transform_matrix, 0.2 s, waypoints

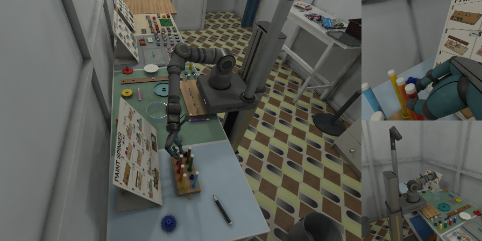R 406 488 147, -43 72 -55, 85 53 3, 2, tips 14 30 104, 18 50 106, 5 38 52. Base. Camera 524 905 858, -17 -65 -74, -98 20 5
matrix: -0.313 0.848 -0.427 0.406 0.448 0.529 0.721 0.488 0.838 0.034 -0.545 0.147; gripper: 0.002; thumb: 0.014 0.030 0.104; index: 0.018 0.050 0.106; middle: 0.005 0.038 0.052
base: 0.000 0.000 0.000

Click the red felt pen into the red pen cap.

matrix: -0.315 0.848 -0.427 0.407 0.446 0.529 0.722 0.489 0.838 0.037 -0.544 0.141; gripper: 0.000; thumb: 0.014 0.045 0.099; index: 0.016 0.033 0.099; middle: 0.005 0.038 0.053
